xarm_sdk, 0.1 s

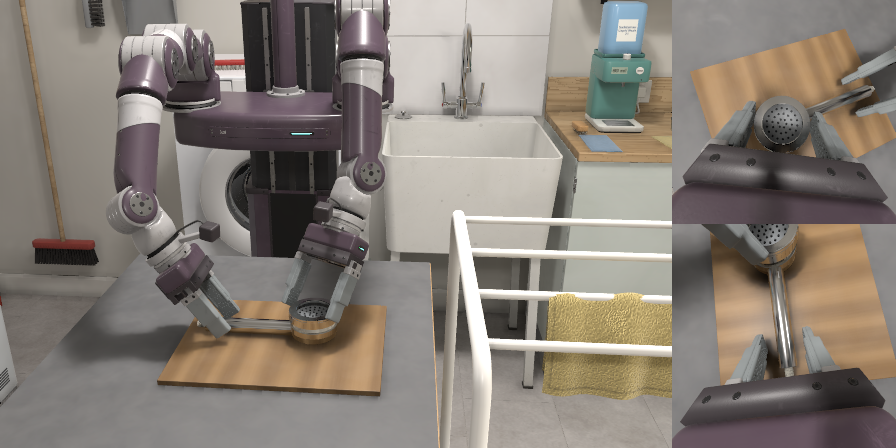R 571 7 32, 0 58 -81, 100 2 1, 51. L 575 150 64, 52 -30 -79, -49 -87 1, 76. Base. Camera 1508 302 574, -92 -11 -37, -11 99 -1
right.set_servo_cartesian([571.2, 6.6, 32.0, 179.5, -35.4, 91.3])
right.set_gripper_position(461)
left.set_servo_cartesian([574.9, 150.0, 64.3, 179.5, -37.4, -29.3])
left.set_gripper_position(689)
base.move(0.0, 0.0, 0.0)

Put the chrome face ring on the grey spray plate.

right.set_servo_cartesian([570.9, 7.2, 29.3, 179.5, -35.4, 91.3])
left.set_servo_cartesian([575.4, 149.7, 63.3, 179.5, -37.4, -29.4])
left.set_gripper_position(606)
